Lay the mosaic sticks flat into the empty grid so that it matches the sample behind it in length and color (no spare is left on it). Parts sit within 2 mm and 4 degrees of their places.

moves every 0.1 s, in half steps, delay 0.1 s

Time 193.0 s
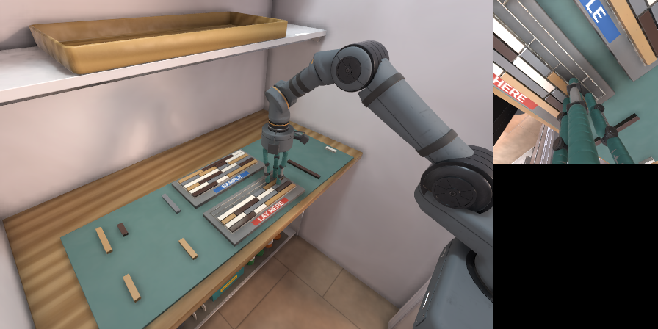C537 R533642420503600497431504572034e563536386

R501502499
R501492499
R501484499
hold
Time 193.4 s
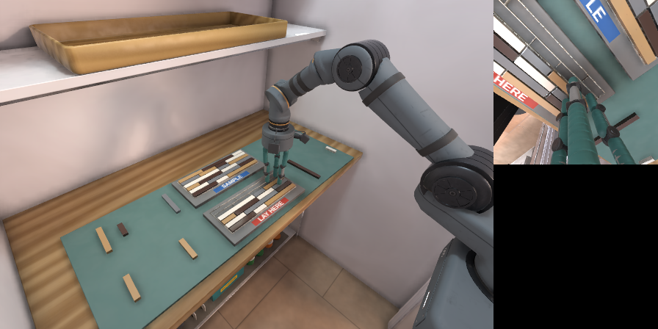C537 R533641420503600497431504572035e563535385

R501496501
hold
hold
R510490521506494500510
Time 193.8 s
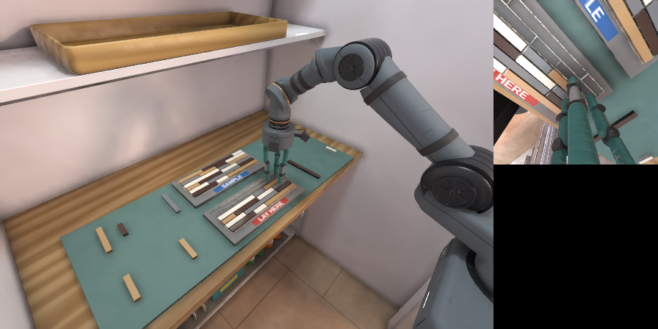C537 R533640420503600497431504572035e563534385

R523482546511488500500
R536484573517484500500
R546492591521482498500
R549496599524480498500
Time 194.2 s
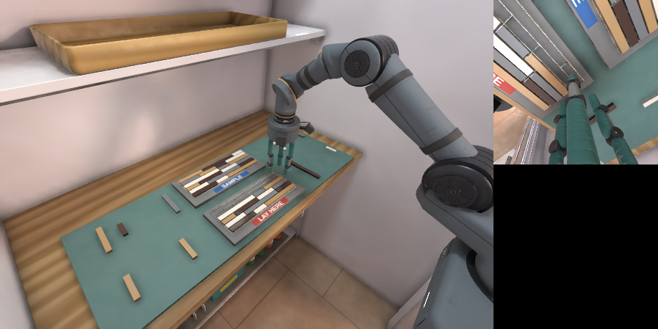C537 R539637432503600508424497565045e567533386

R548498600525478499500
R548498600527478501500
R548498600527478501500
R548500600526478502500
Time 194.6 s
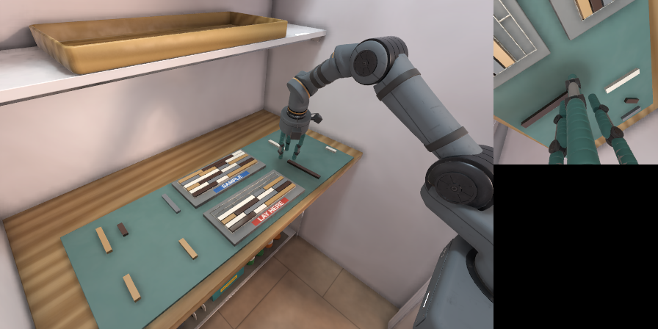C537 R550636454501596526414487550045e574534392

R548500600526478502500
R548500600527478503500
R547500602526478505500
R547500599524478506500
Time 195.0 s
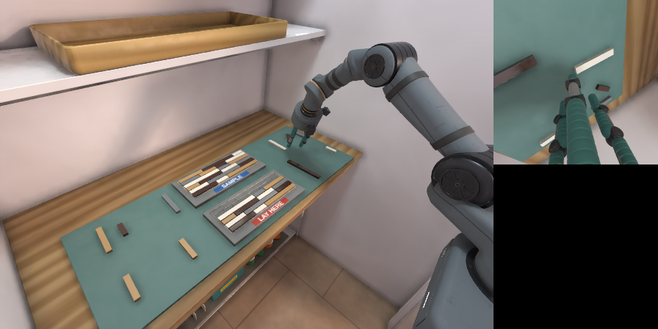C537 R561636477494590543408478532045e584538398

R545502601526478508500
R545502601527478509500
R544504596526478508500
R535508574520482508500e571582518
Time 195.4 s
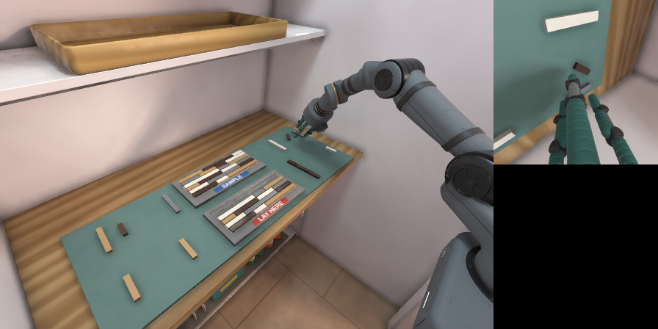C537 R571636499482580557405470512045e598548406

R520512549513488507500e551578510
R508506524507492504500
R499502507
hold
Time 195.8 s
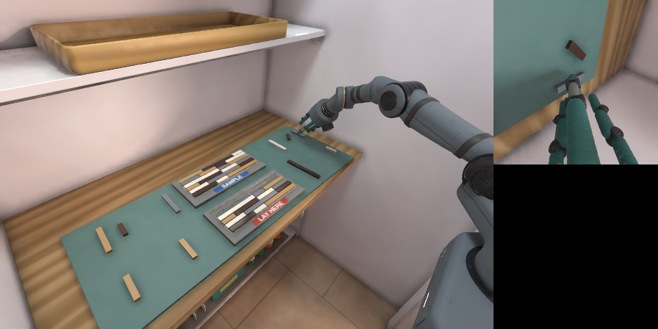C537 R575638508475575561406467502045e609562410

R499500499501500501500
hold
hold
R498514514500502500500
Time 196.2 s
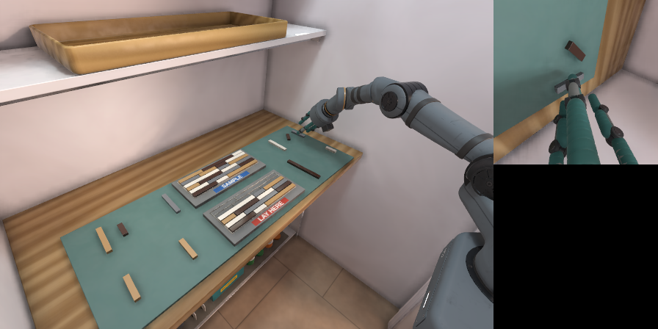C537 R575638508474575562406466501045e609562409

R495528526e488554510
R495530517e493552507
R499520507
R501510501
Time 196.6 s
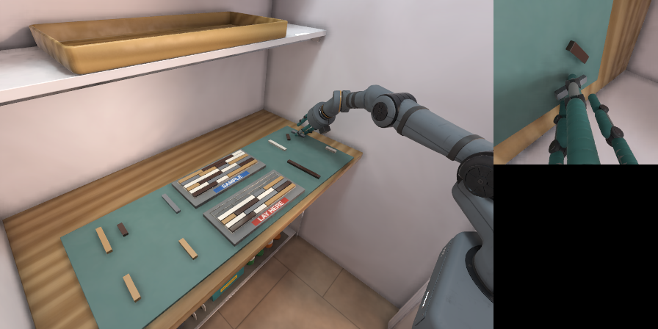C537 R574643511475575561406467502045e607570411

R500508500503500500492
R501508499
R503510494500500500484
R498510493
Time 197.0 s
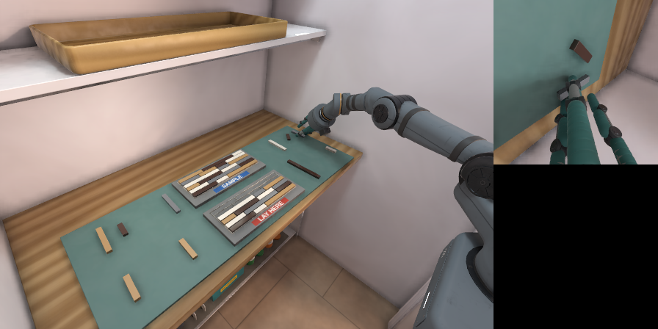C537 R575644511475574563406467502038e608572411

R500508494499500501479
R498508496
R497508497
hold
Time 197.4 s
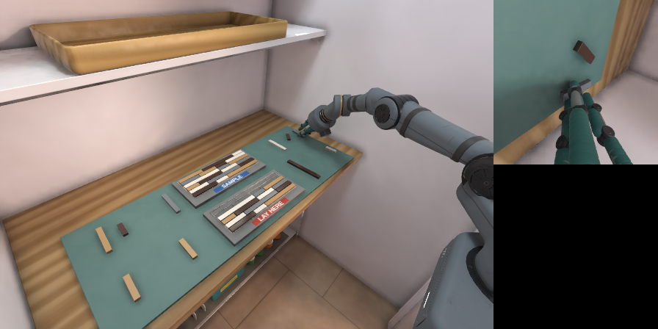C537 R575645510475574563406466502021e608572410

hold
hold
R500502483
R502498466e518474481
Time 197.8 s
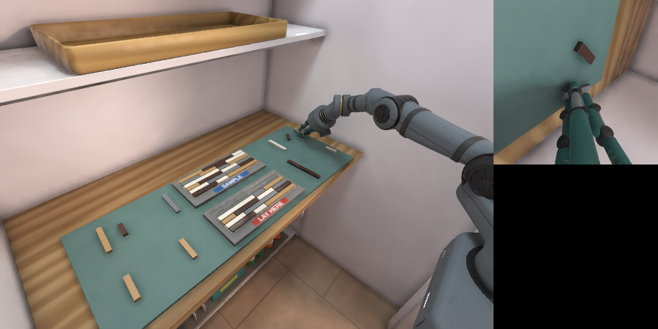C537 R575645510475574563406466502019e608572410

R504496446e522466471
R505496436e519456468
R504498432499500499500e510450469
R504500432e510454463
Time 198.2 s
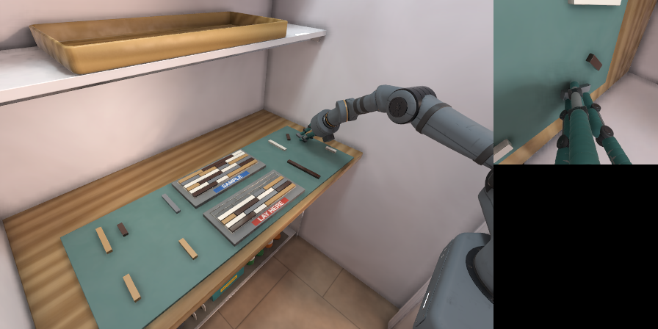C537 R576645498475574563406466502019e612564404

R502498433e517474453
R502500431
R504498429
R504500429
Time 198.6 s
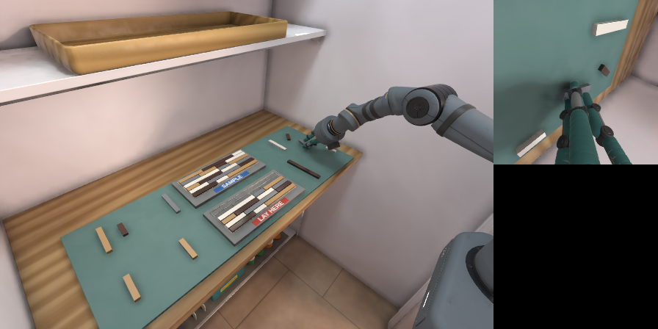C537 R577645483475574562406467502019e616559394

R502500431
R502500436e510488452
R503500450500500500500e503476467
R501502470e497474489
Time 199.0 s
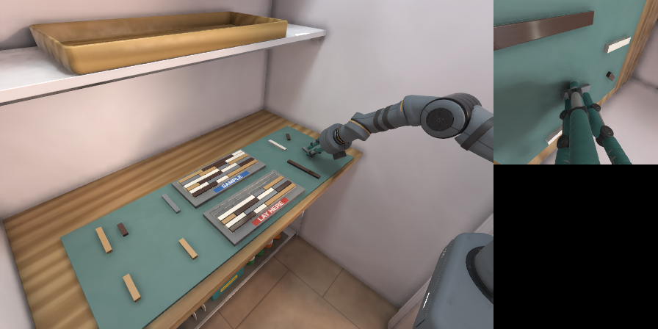C537 R578645468475574563406467502019e620559380

R498502487
hold
hold
hold
hold
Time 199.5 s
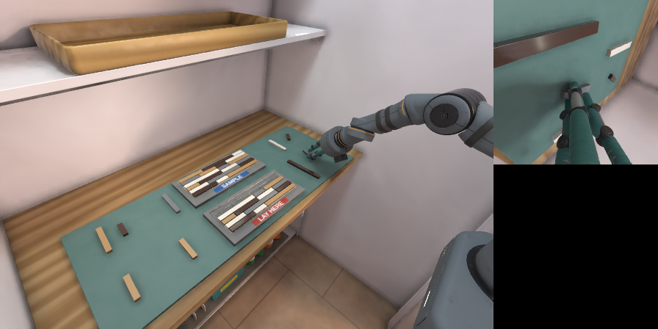C537 R578645465475574562406467502019e620556379

R500498503500500500517
R499496504
R497496503
R499496501
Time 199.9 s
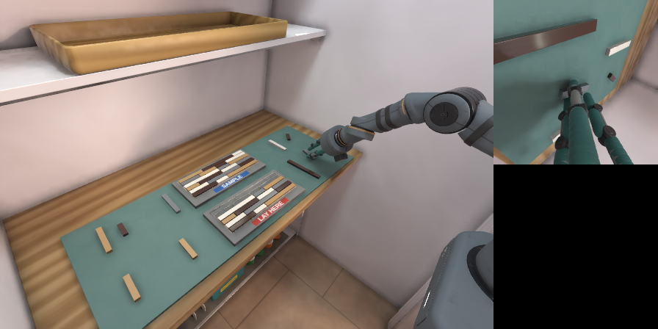C537 R578645466475574562406467502029e620555379

R500488500
R501478501499502501500
R501480501493514499500
R503490503484528496500
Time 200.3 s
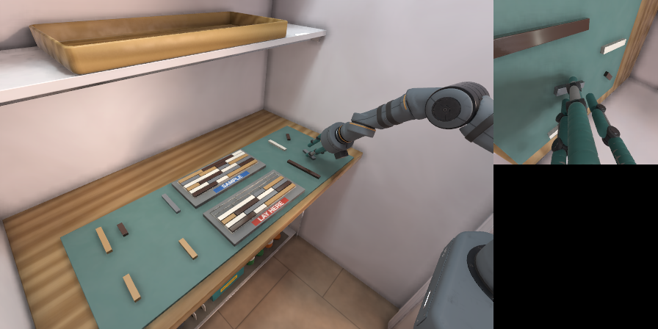C537 R578641466476575562406466504036e619552380

R500496503482532496500
R501498501482534496503
R503496500482534496500
R501492499480534498500
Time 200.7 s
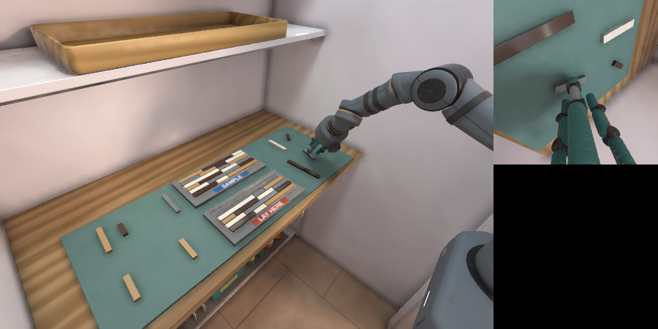C537 R578640467492583555410471531038e611545386

R501494499480534501500
R501496501483532500500
R501496501482532502500
R500494500482534502500
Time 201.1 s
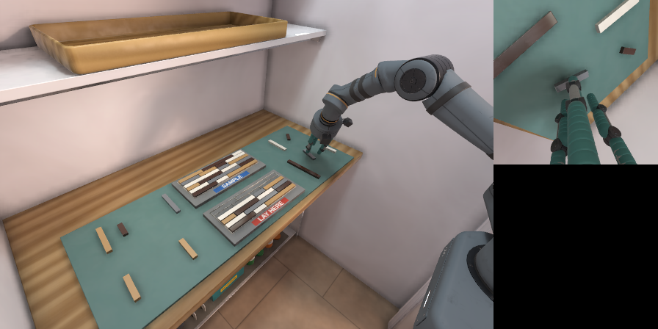C537 R579639467504590543421477557039e603542392

R500496500483534503500
R500496500483532506500
R501496501483532506500
R500496500483534506500
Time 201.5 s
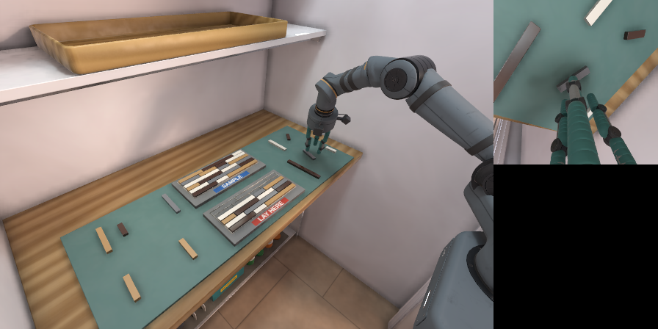C537 R579638467509596528439483578039e598544398

R497496500483532509500
R499496501485532510500
R501498501486532509500
R499498501486534512500
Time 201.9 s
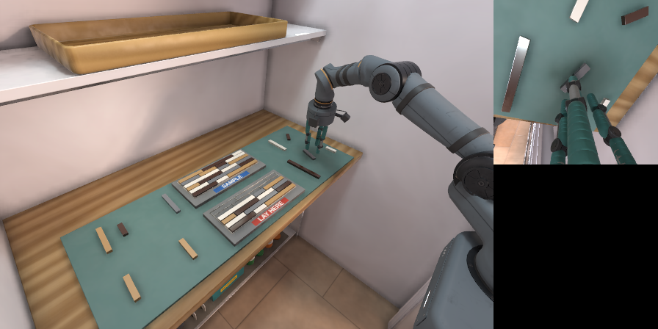C537 R579637467508599513462491592039e596549404

R499496501486534512500
R500496503489532512500
R499498501490532510500
R500500500493532507500
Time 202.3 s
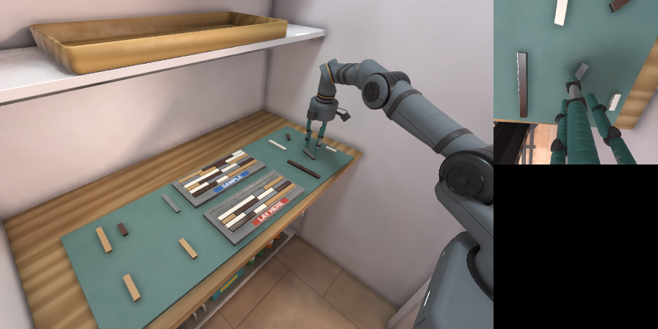C537 R579636467500600502487498599039e595556409

R499502501497530503500
R500500500500528500500
R500500500500530500500
R501500501500530500500
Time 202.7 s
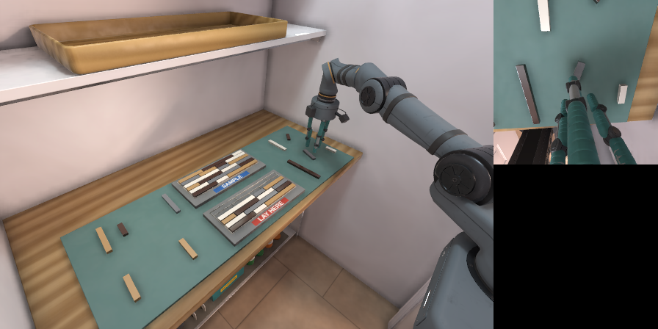C537 R579636467498600500510500599039e595560410

R500502500500530500500e501502501
R500504500500530500500
R500502500500528500500
R499500501500528500500
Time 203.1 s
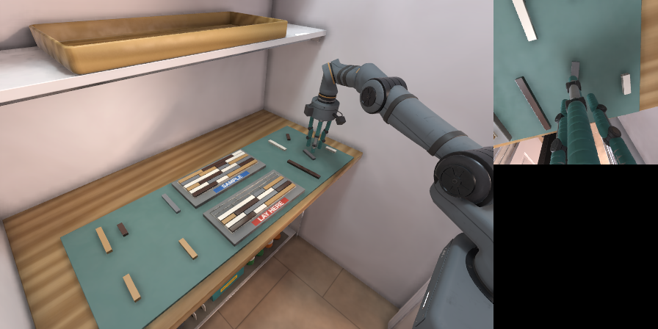C537 R579637467498600500533500594039e595560410

R499502501500530500500
R500504500500530500500
R503502500500530500500
R501502501501530499500
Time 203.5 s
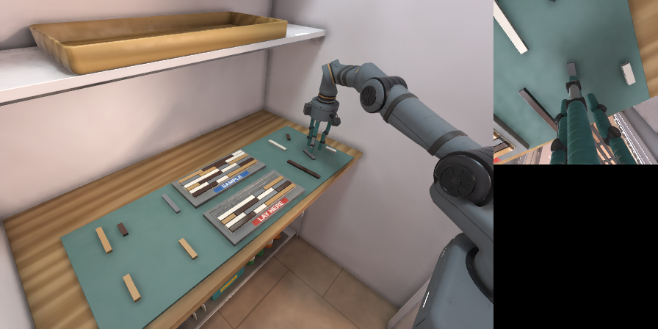C537 R579637467498600501554501584039e595560410

R499504501501528499500
R499504499500528500500
R500504500500530500500
R500504500500530500500e504508501
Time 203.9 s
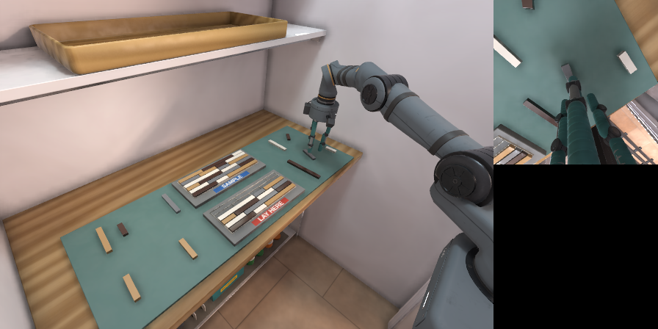C537 R579638467499600501571500570039e595558410

R500504500500528500500
R501504501500530500500
R500504500500530500500
R500504500500526500500
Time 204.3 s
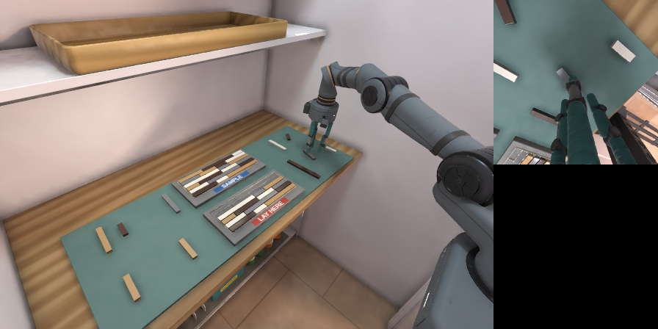C537 R579639467499600501586500552039e595559410

R500502500500516500500
hold
hold
R499518507501500501500
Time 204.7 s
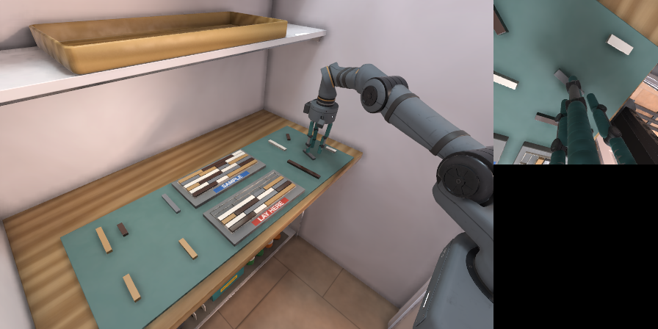C537 R579639467499600501590500543039e595559410

R500534511504500501500
R500532508
R500518503501498501480
R500506500
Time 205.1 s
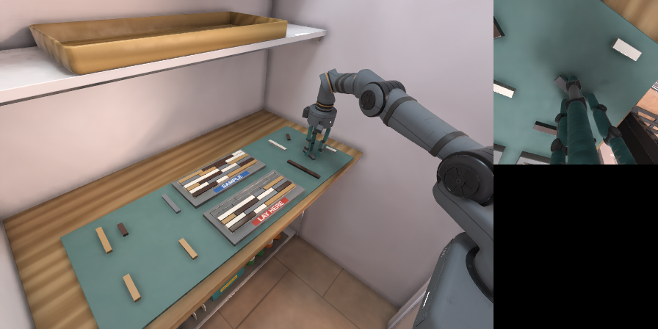C537 R579645469498600503590500543039e595562410

R499502499500500500500
hold
hold
hold
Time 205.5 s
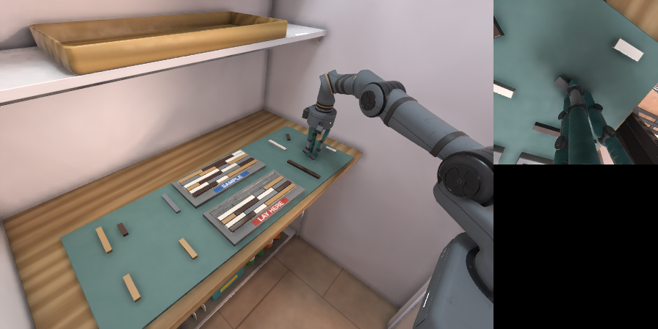C537 R578645469498600503590500543025e596563410

hold
hold
R499490499
R496478496500498500500
R487462488500492500500
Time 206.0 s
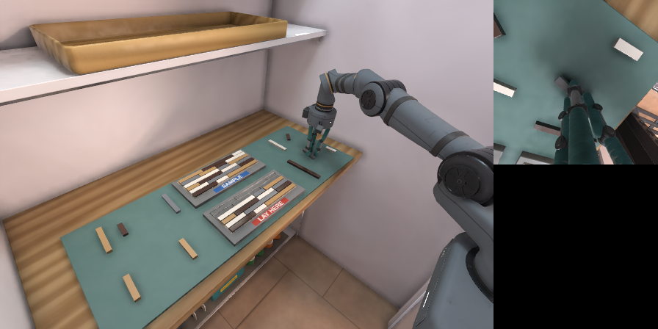C537 R578644469498600503590500543024e596562410

R475452477499484501500
R458460460497474503500
R446478446496466502500
R439488442497462500500
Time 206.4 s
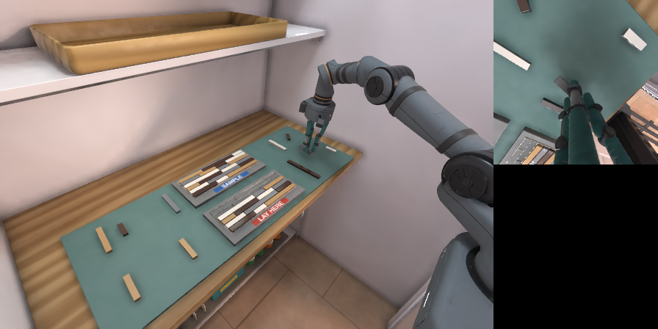C537 R571636462497600502582502557024e594552407

R439492442496462502500
R439496442496462502500
R440498444496462502500
R439498442496462502500e471492475
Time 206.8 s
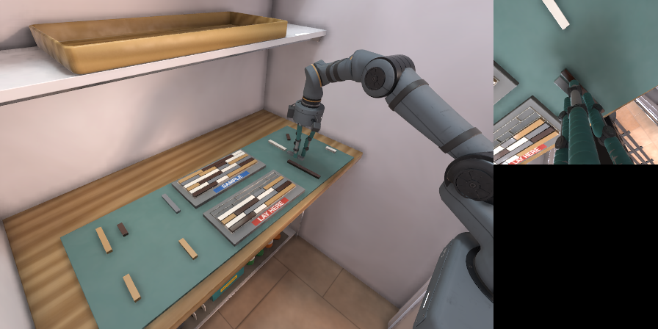C537 R558634449496600499562503578024e588545401

R439498442496462502500
R440500444496462502500
R439500442496464502500
R439500442497464500500
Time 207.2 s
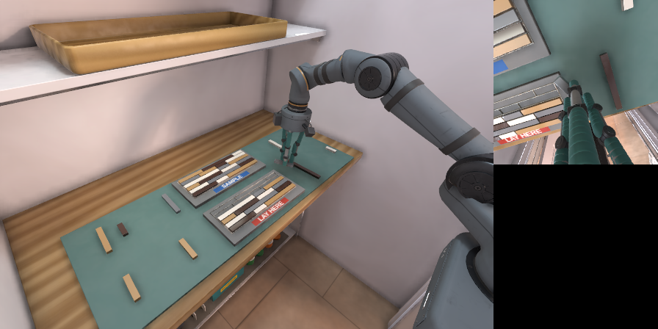C537 R544634437496600495537506593024e581543396

R440498444497462500500
R440500444494462500500
R440500444494462500500
R440500444497462500500
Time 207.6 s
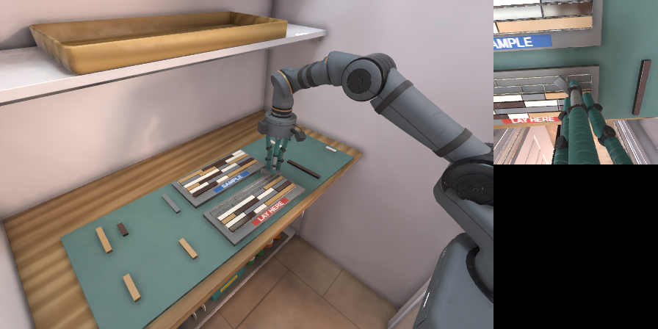C537 R531634424498600492509509599024e571542390

R439500442497464500500
R439500442497464500500
R440502444499462499500e451516470
R440502444497462497500
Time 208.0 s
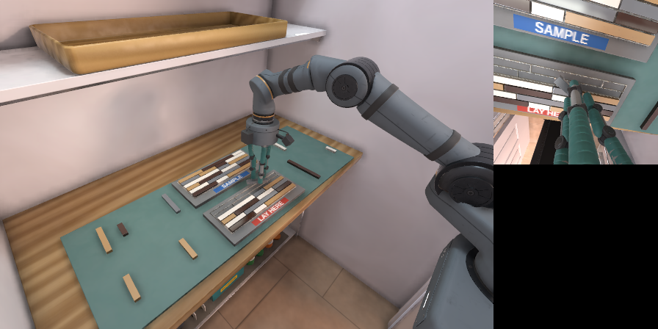C537 R517634411501599490480510597024e561544384

R440500444496464499500
R440502444497462500500
R440504444499462499500
R440506444499462499500
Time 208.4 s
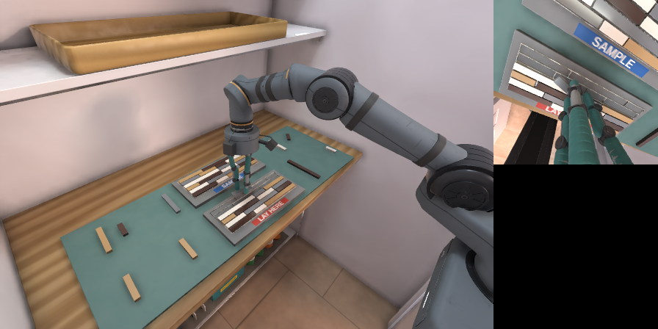C537 R504634399505599488453513587024e549547377

R440508447500464497500
R455512457500472497500
R471514473500482500500
R487510488499492501500
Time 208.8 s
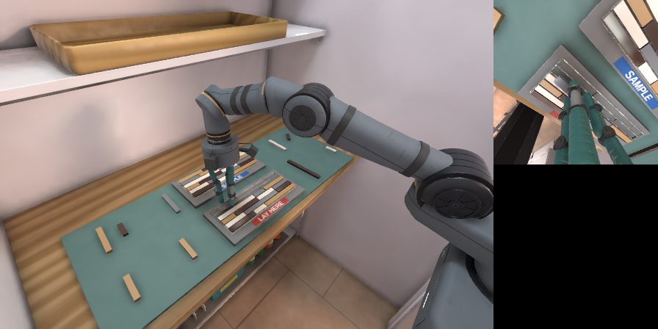C537 R493637388510599490434515573024e536553368

hold
R500500500500500500500
R500500500
R500502500
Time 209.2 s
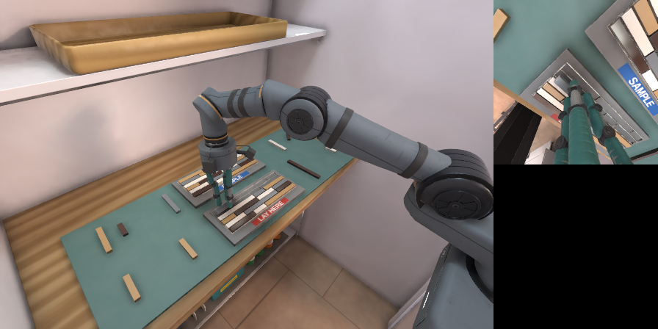C537 R492638387510599490432515572024e535554367

R501510501
R500516500500498500500
R501516499
R500514497500500500500
